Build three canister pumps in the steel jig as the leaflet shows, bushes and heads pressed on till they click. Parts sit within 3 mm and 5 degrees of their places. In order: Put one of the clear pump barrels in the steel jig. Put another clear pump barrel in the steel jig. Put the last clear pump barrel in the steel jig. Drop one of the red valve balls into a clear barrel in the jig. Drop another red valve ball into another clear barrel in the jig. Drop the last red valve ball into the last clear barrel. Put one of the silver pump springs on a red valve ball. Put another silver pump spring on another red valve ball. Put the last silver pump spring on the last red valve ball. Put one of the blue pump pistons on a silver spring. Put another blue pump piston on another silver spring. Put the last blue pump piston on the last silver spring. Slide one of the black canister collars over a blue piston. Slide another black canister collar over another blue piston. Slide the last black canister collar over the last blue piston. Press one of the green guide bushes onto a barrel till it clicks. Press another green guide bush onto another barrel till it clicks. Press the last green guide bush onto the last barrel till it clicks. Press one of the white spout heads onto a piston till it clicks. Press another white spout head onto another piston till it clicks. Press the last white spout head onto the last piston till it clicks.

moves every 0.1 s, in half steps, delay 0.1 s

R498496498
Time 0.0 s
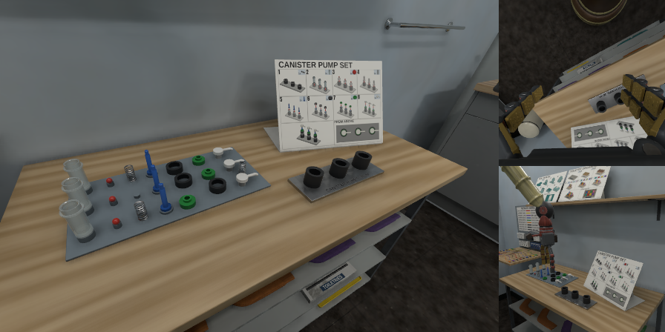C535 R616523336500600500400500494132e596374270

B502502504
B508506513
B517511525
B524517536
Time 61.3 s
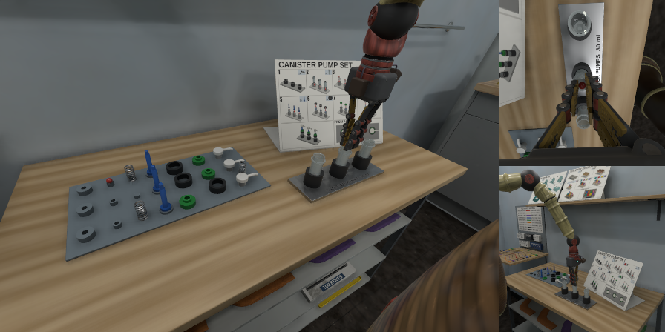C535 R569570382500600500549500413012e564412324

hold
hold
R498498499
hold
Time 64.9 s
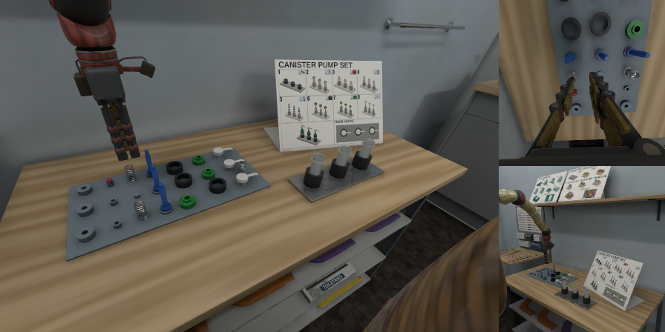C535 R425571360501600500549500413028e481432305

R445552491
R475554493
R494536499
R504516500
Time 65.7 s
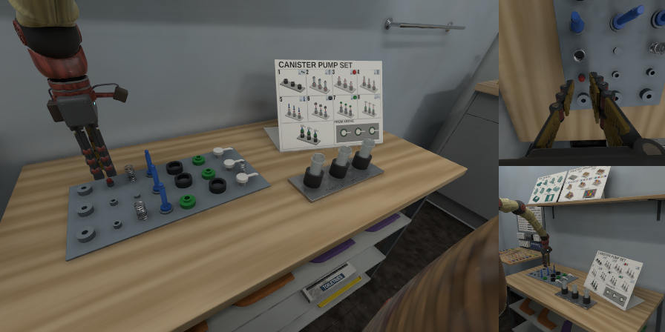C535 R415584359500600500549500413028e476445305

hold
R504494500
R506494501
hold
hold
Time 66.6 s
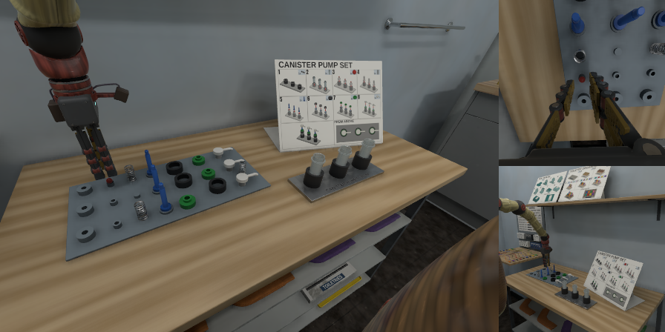C535 R415585359500600500549500413028e476447306

R503530499
R503518499
hold
hold
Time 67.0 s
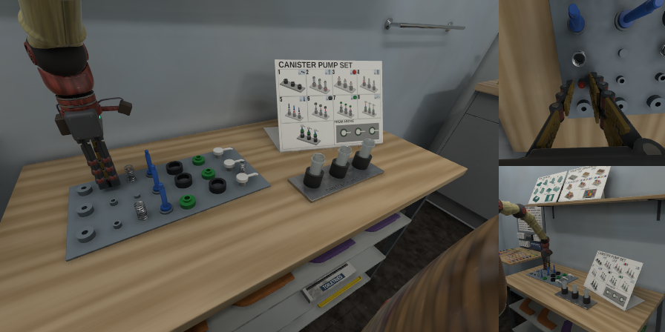C535 R415591359501600500549500413028e475451306

R503494497499500502482
hold
R503496499500500500500
hold
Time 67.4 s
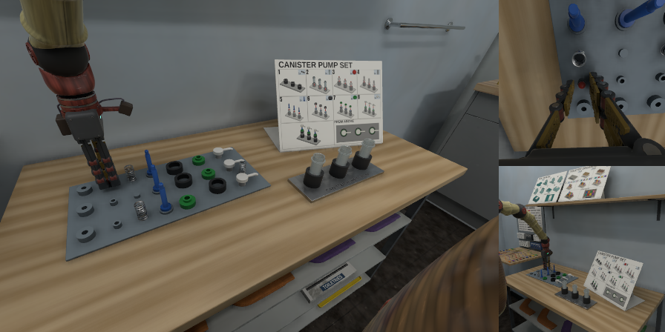C535 R415591359500600500549500413028e475451307

hold
hold
hold
hold
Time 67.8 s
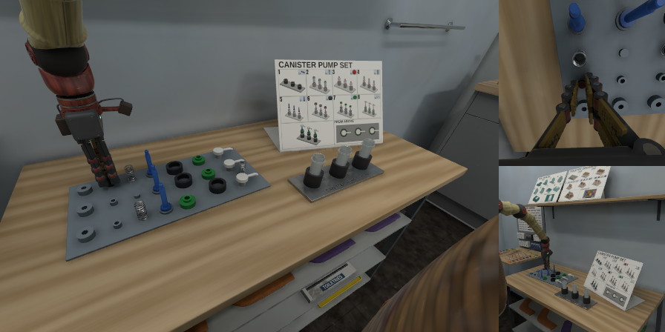C535 R415591359500600500549500413012e475451306

R503492497
R503482497
R505464498
R515438500
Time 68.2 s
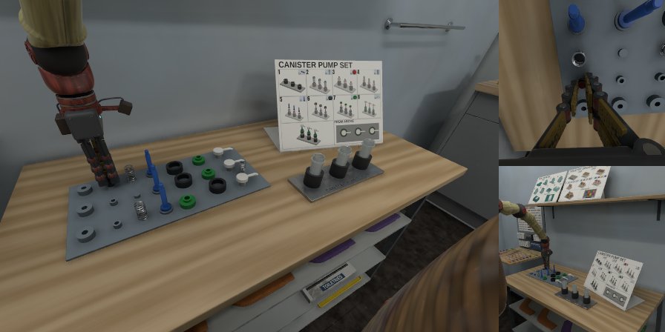C535 R415588359500600500549500413012e476448306

R531418503
R559418510
R585434515
R601462518
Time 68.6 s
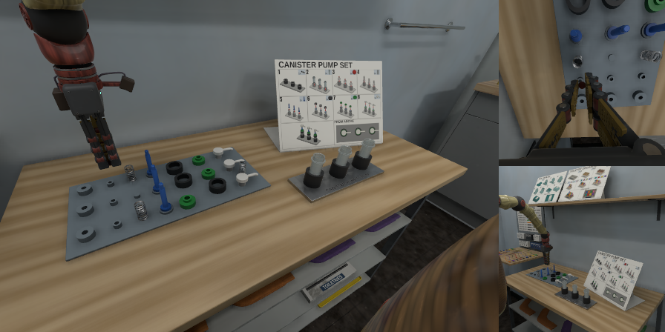C535 R424575361500600501549501413012e483432307

R607478520
R610490518
R610490518
R612492518
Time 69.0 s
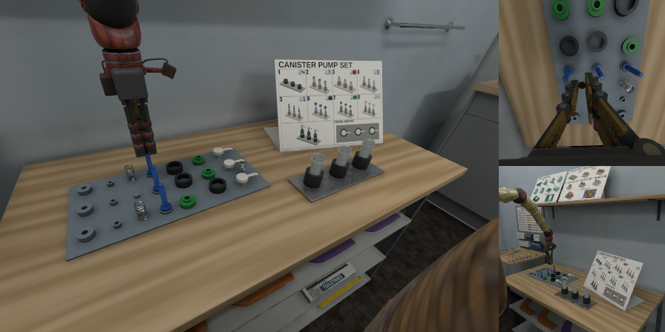C535 R445571365499600500549500413012e494422310

R611492520
R611490520
R610490518
R609490519
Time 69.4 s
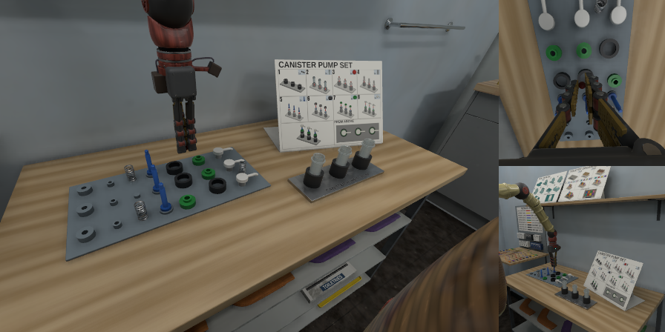C535 R468569370499600500549500413012e507417314

R610492518
R611492520
R611492520
R612492518
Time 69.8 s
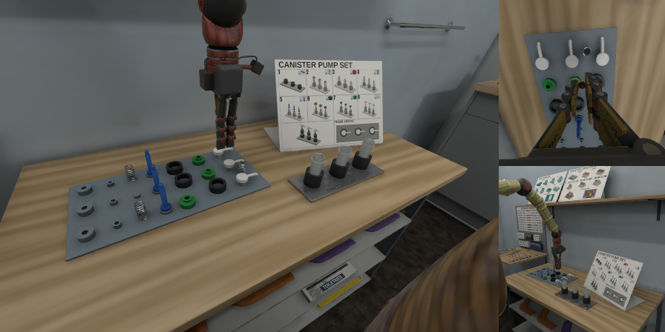C535 R494568375499600500549500413012e520413318

R609490519
R610490518
R609490519
R611490520
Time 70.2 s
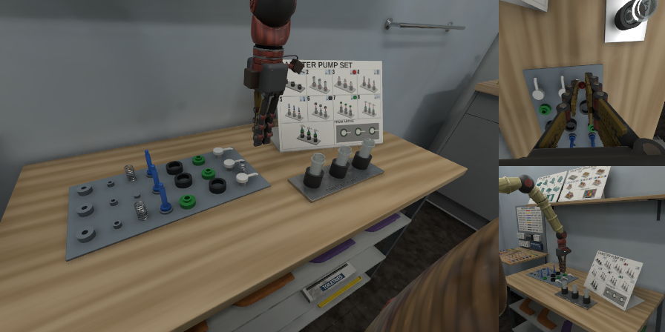C535 R514567379499600500549500413012e533411321

R612492518
R610492518
R610492518
R609492519
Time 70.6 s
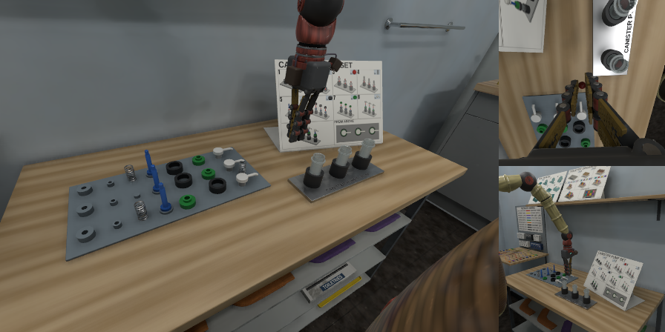C535 R537566384499600500549500413012e547410323

R609492519
R608490519
R608490519
R608490519
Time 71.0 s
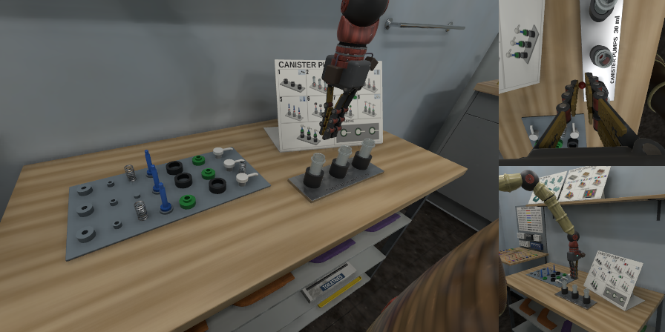C535 R563565389499600500549500413012e561411325

R608492519
R604490517
R594490515
R568492510
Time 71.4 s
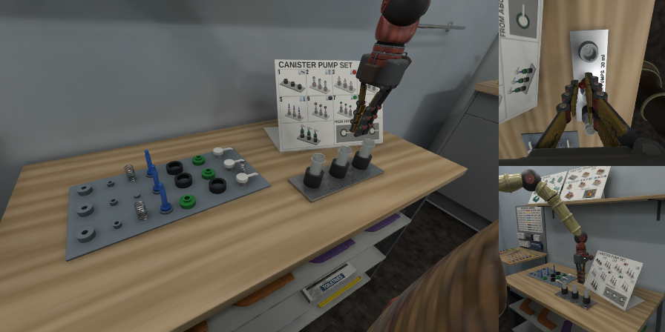C535 R585563393499600500549500413012e573413325

R541496505
R518494504
hold
hold
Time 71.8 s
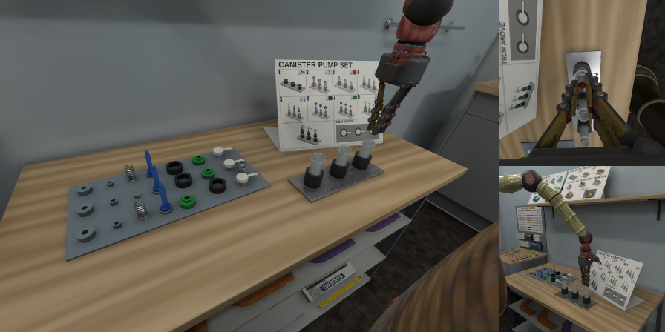C535 R591563394499600500549500413012e576415326

hold
hold
hold
R497496497
R495496496
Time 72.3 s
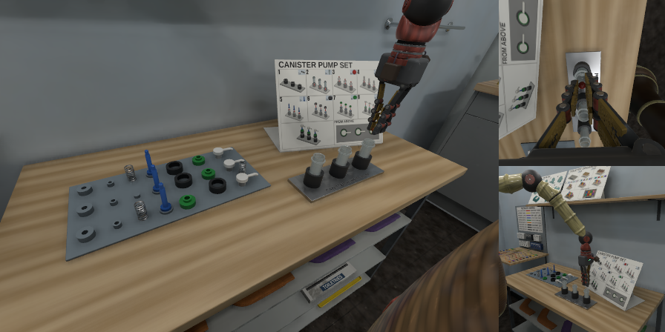C535 R591563394500600500549500413012e576415326

R495496496
hold
hold
hold
R499510497
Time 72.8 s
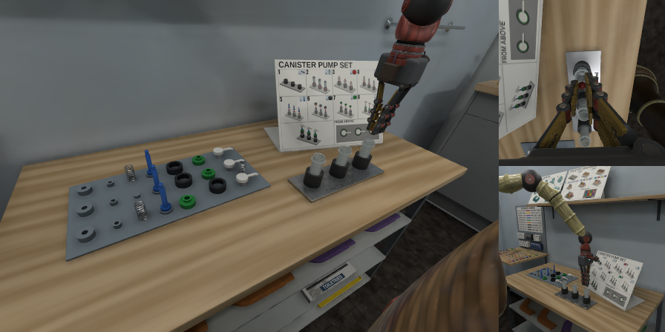C535 R590563394500600500549500413012e576414326

R499522497
R499530497
R500524500500500500516
R499514497
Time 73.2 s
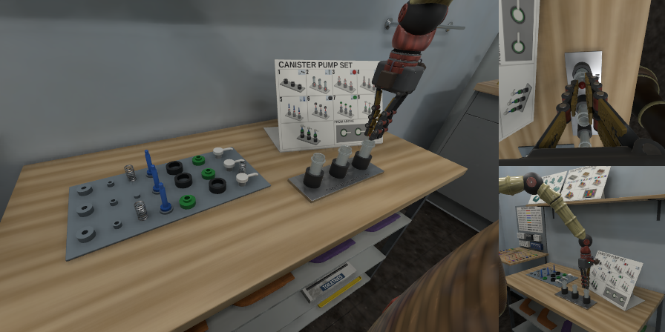C535 R590570394500600499549500413012e576419328

hold
R497494497503500499500
hold
hold
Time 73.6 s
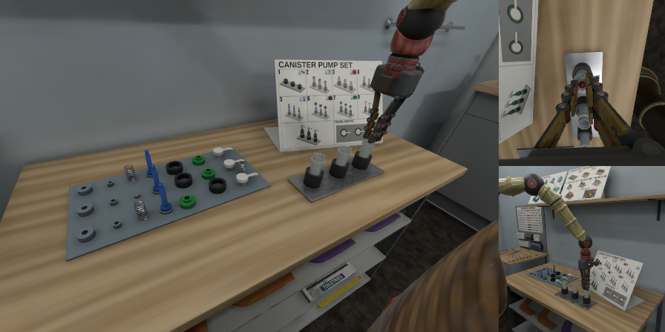C535 R590570394500600500549500413019e576419328

R499498497
hold
hold
hold
R497482497
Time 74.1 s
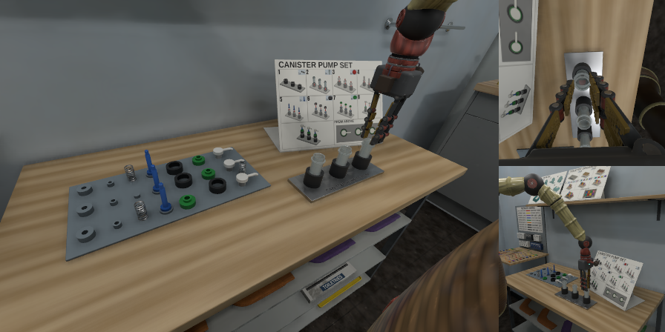C535 R590570394500600500549500413028e576419328

R492468494500500500507
R471462485
R448468475
R421482466
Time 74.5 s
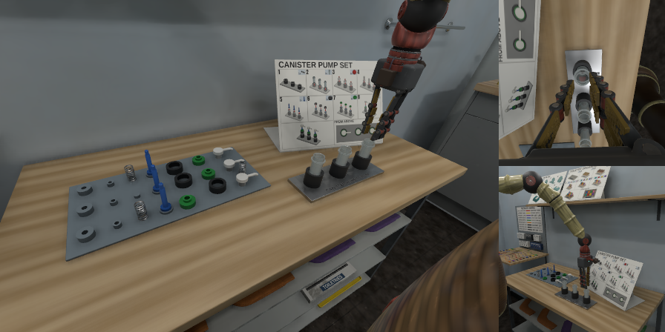C535 R586565392500600500549500413028e572413325

R404494460
R395502456
R395504456
R397504455
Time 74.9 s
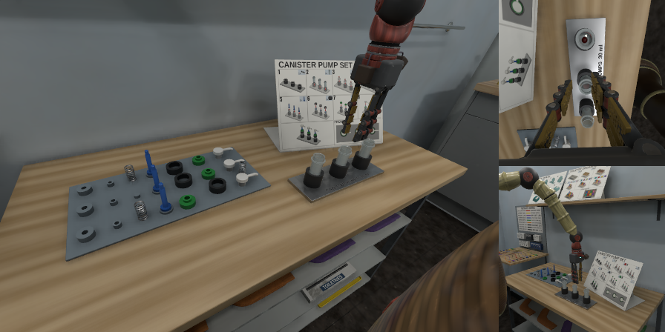C535 R567564384501600500549500413035e560408322

R397502455
R396502454
R395502456
R396504454
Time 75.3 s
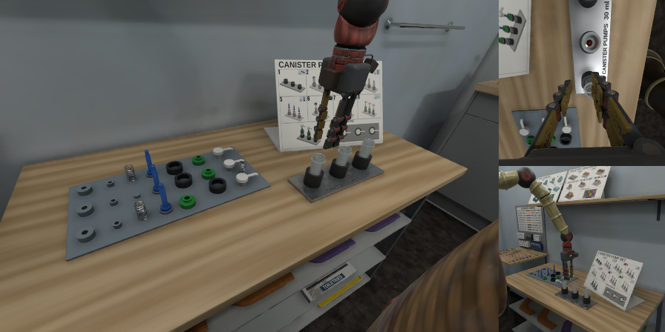C535 R545565375501600500549500413035e547406319

R395502456
R397502457
R397502455
R397502455
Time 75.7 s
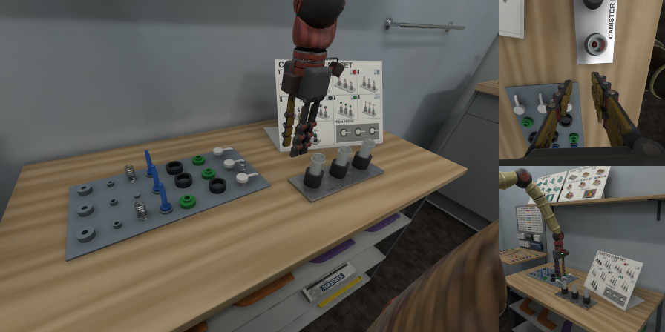C535 R523567366501600500549500413035e534405315

R397502457
R397502457
R397504457
R398502458
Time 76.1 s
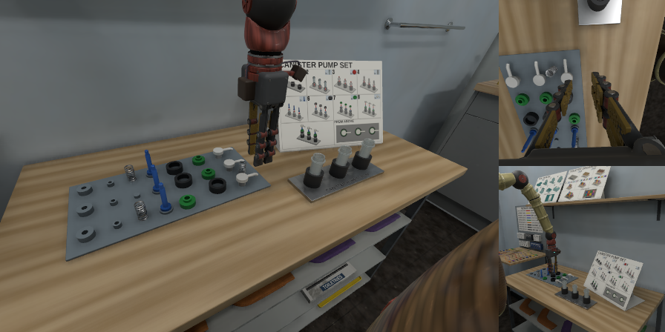C535 R498568355501600500549500413035e520406310

R398502458
R398502460
R398502460
R398502458
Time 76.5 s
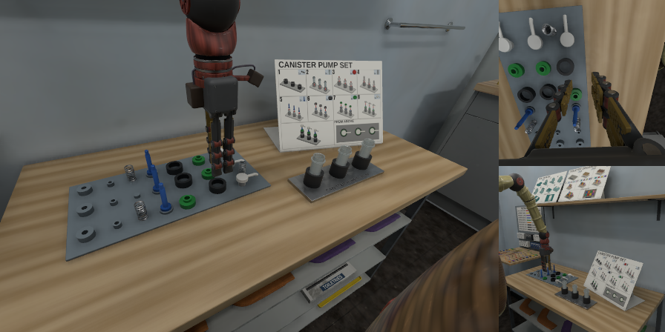C535 R479569347501600501549500413035e506408304

R397502457
R397502455
R400504459
R415514465
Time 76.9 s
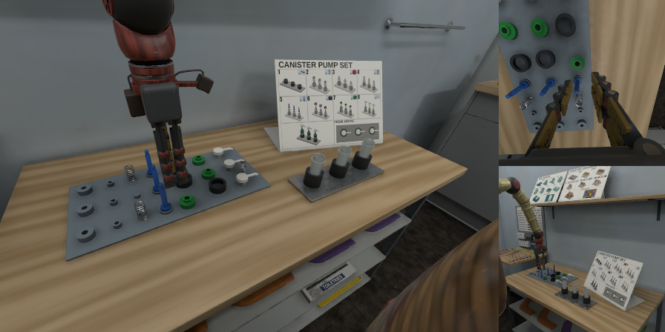C535 R458570338501600500549500413035e494411297

R434528471
R462536483
R485532494
R500516500
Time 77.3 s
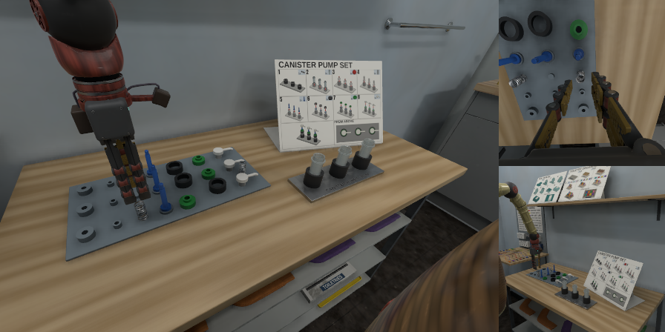C535 R445578333501600500549500413035e487418296

hold
hold
hold
hold
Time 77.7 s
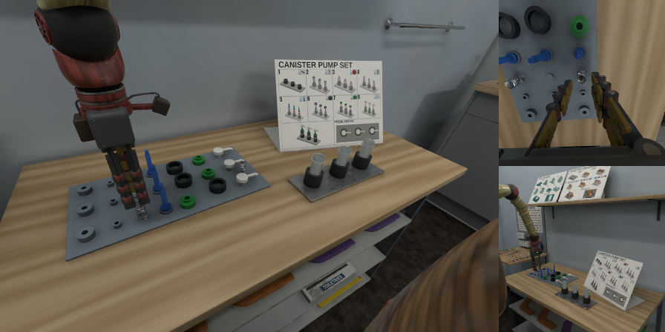C535 R445578333500600500549500413035e487419296

hold
R504498500
R506498501
hold
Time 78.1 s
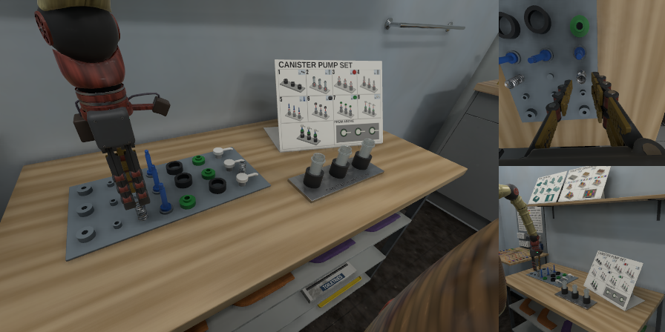C535 R445578333500600500549500413035e487419296

hold
hold
R502510501
R502524501
R503532499
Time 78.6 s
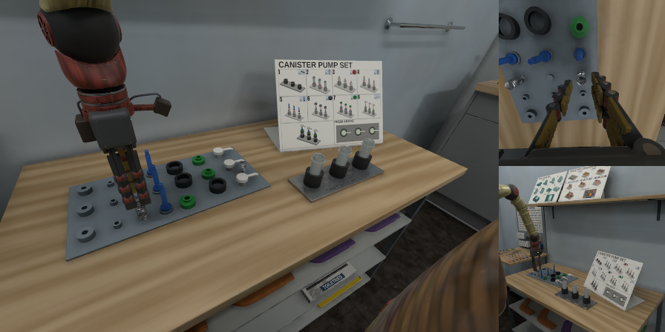C535 R445580334500600500549500413035e486421297

R503528499
R503514499
R503502499
hold
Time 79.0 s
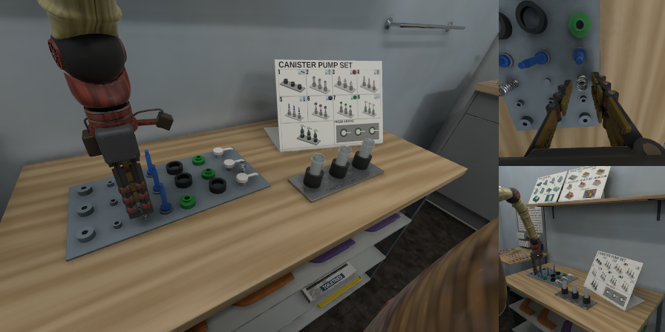C535 R445586334501600500549500413035e485425298

R503496499500500500482
R503496499
hold
hold
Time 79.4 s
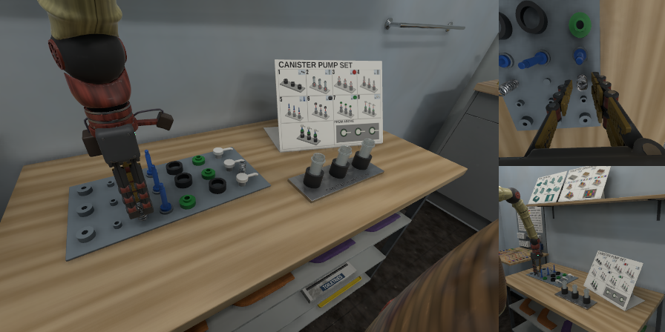C535 R445586334501600500549500413033e485425298

hold
hold
R503494499
R503482499
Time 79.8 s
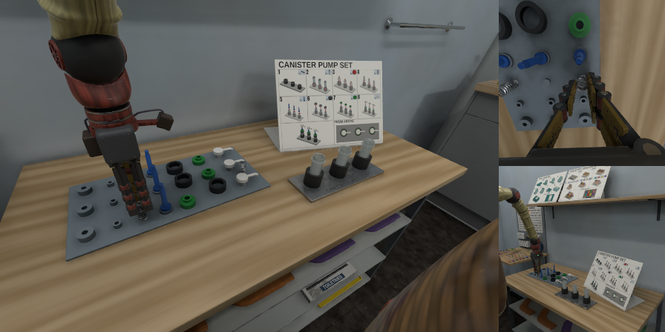C535 R445585334501600500549500413020e485425298

R503466499
R503442499
R503420497
R509404500
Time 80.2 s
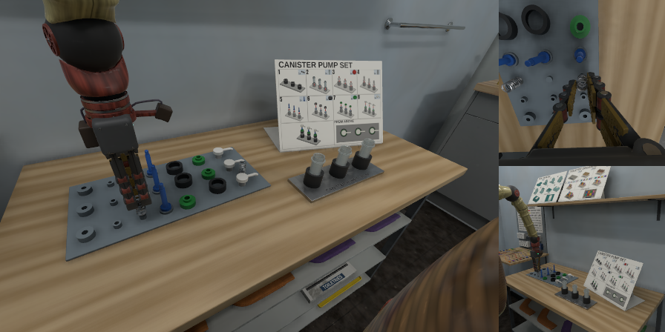C535 R445577334500600500549500413019e488416296

R518404504
R544426515500500500500
R572454525
R596480531
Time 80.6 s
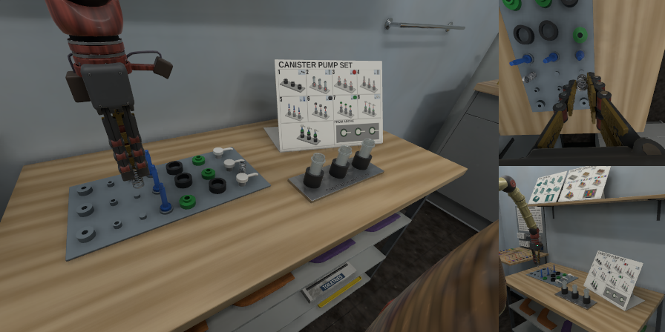C535 R451561336500600501549501413019e497404294

R605492535
R609496535
R609494535
R607494534
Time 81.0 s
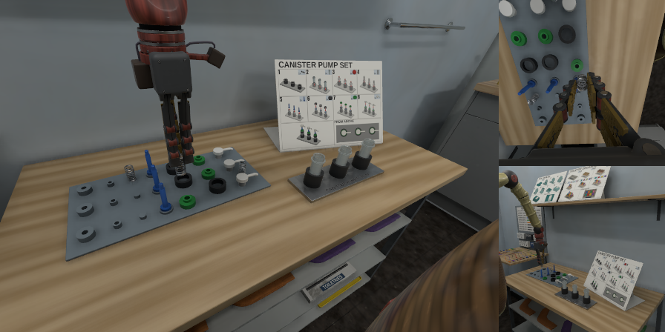C535 R476559345499600500549500413019e509400299

R608496532
R607496534
R609494535
R608494536
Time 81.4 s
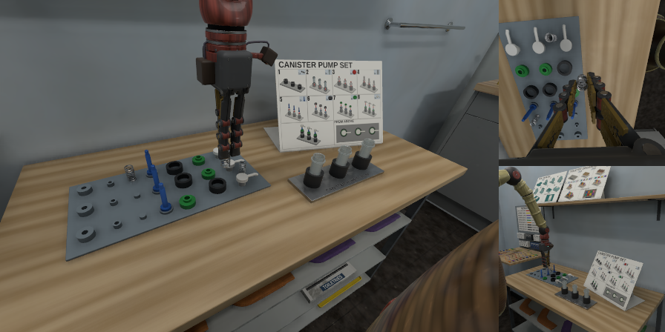C535 R495559351499600500549500413019e522398304

R608494536
R608496536
R608496536
R608494536
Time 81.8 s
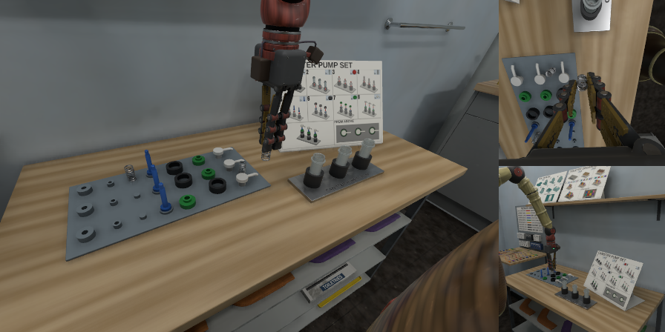C535 R520558360499600500549500413019e535398309

R607494534
R603494534
R596496531
R572496525
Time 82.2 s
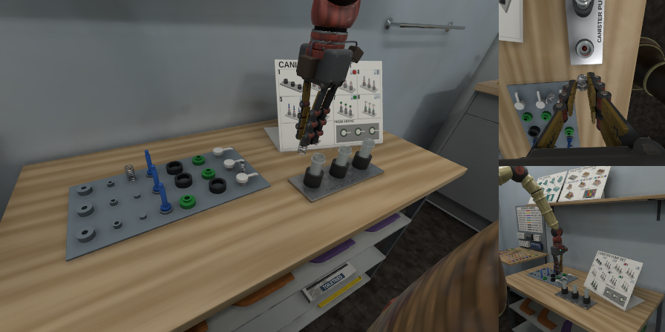C535 R539558367499600500549501413019e548398312

R546498514
R519496506
R504496500
hold
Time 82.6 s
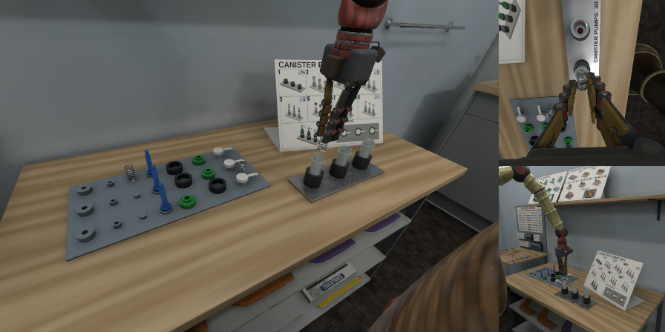C535 R547557370500600500549500413019e551399313

hold
hold
hold
hold
R499496497
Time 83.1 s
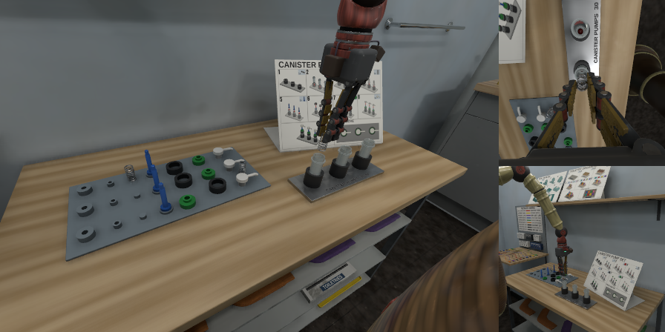C535 R547557370500600500549500413019e551399313

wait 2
R499498497
hold
R501506498
R501516498
R501524498
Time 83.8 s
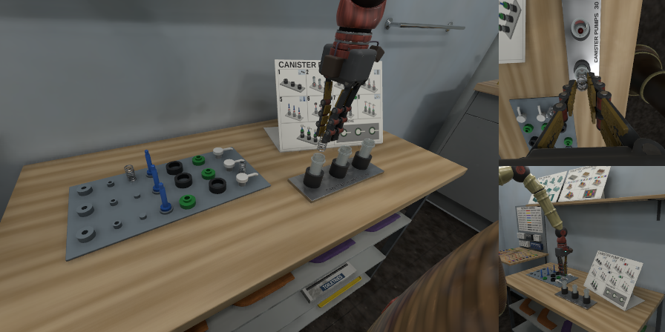C535 R547559370500600500549500413019e551400314

R501526498
R500530496
R500532496
R501528498
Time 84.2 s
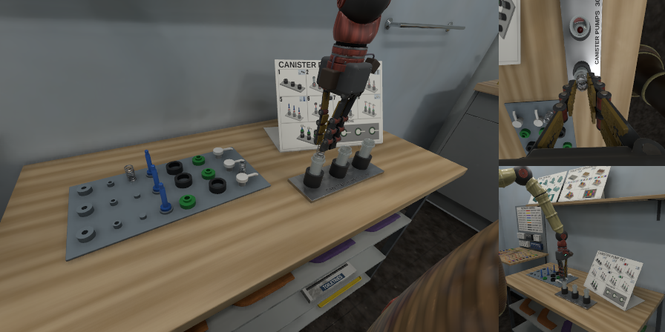C535 R547566369500600500549500413019e550405318

R501522498500500500515
R500510500
hold
hold
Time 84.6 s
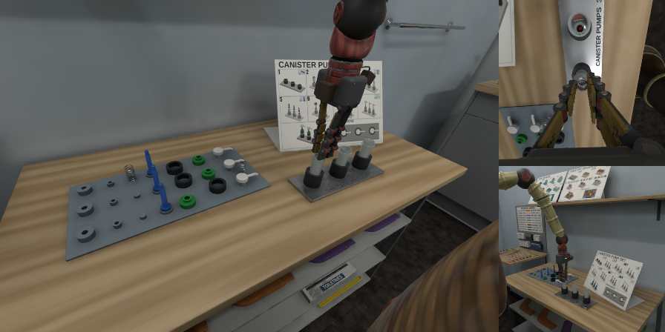C535 R547570370500600500549500413021e550408319

hold
hold
hold
hold
R497484497
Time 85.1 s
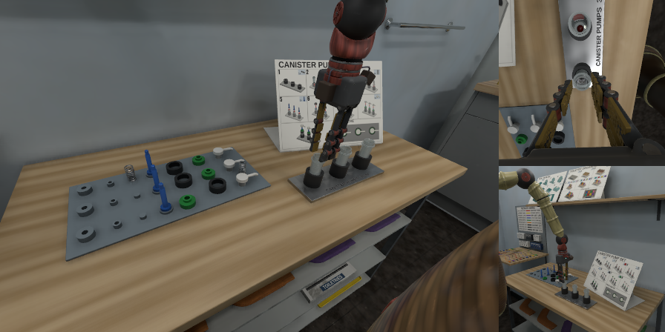C535 R547570370500600500549500413035e550408319

R486474496
R458476497
R426490494
R403498497
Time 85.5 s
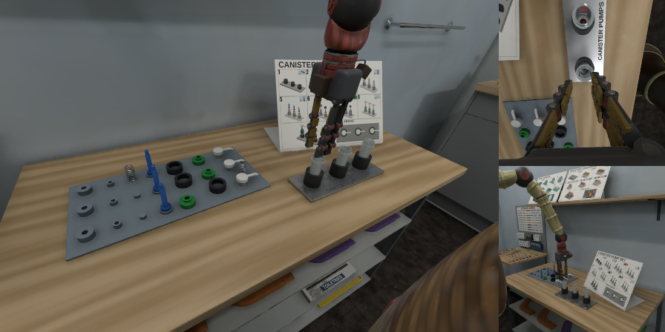C535 R539566369500600500549500413035e545405317

R392500497
R391500496
R391502494
R393502495
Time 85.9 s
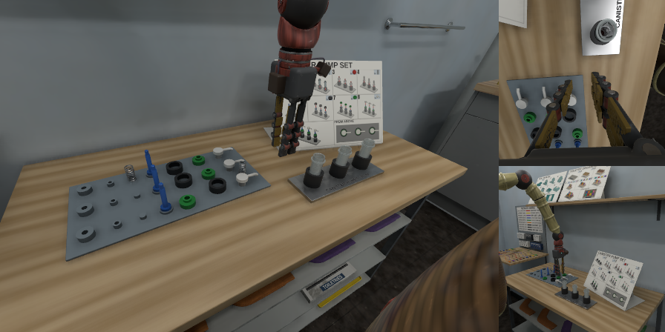C535 R516567369501600500549500413035e531407316

R393500495
R392500497
R394502497
R395500496
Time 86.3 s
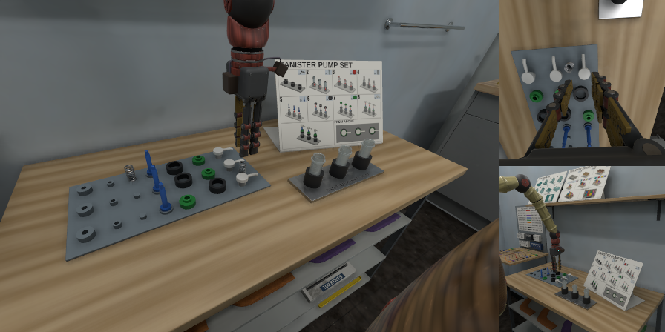C535 R493568368501600500549499413035e518411315

R395500496
R394500497
R394500497
R393500495
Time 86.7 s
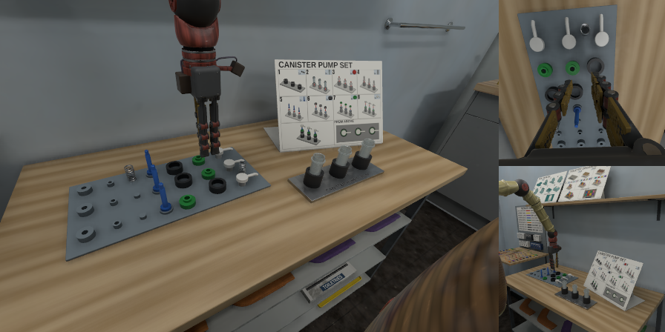C535 R470569367501600500549500413035e505416312

R393500495
R395500496
R394500497
R395500496
